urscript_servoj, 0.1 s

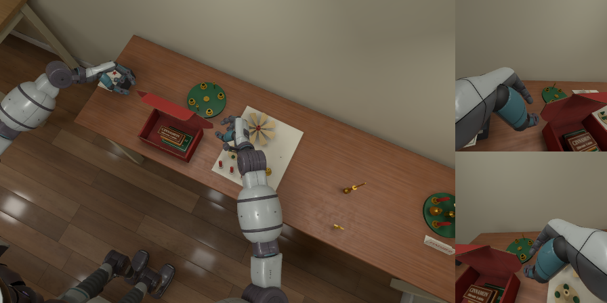R joints 65 49 -46 97 73 -43 46, 801 -165 984, 1 71 -70, 100 -1 0, 14, tips 21 34 153, 23 82 154, 9 54 93. L joints 56 50 -29 91 83 -51 29, 801 270 985, 0 -71 -70, -100 1 -1, 14, tips 21 -34 153, 23 -83 155, 9 -54 93. Torso joints 493. Base. Camera 428 -371 2057, 26 13 -96, 43 -90 0
servoj([1.1343, 0.8575, -0.7992, 1.6883, 1.2773, -0.7535, 0.8087]) # right
rq_move(225) # right
set_thumb([0.021, 0.034, 0.153]) # right
set_index([0.023, 0.082, 0.154]) # right
set_middle([0.009, 0.054, 0.093]) # right
servoj([0.9815, 0.8673, -0.5139, 1.5954, 1.4496, -0.8841, 0.5004]) # left
rq_move(224) # left
set_thumb([0.021, -0.034, 0.153]) # left
set_index([0.023, -0.083, 0.155]) # left
set_middle([0.009, -0.054, 0.093]) # left
set_torso([0.493])
set_base([0.000, 0.000, 0.0000])

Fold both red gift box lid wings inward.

set_thumb([0.021, 0.033, 0.153]) # right
set_index([0.022, 0.082, 0.154]) # right
servoj([0.9812, 0.8693, -0.5155, 1.6000, 1.4405, -0.8812, 0.5085]) # left
rq_move(225) # left
set_thumb([0.021, -0.034, 0.154]) # left
set_index([0.022, -0.084, 0.155]) # left
set_base([0.000, 0.000, -0.0002])
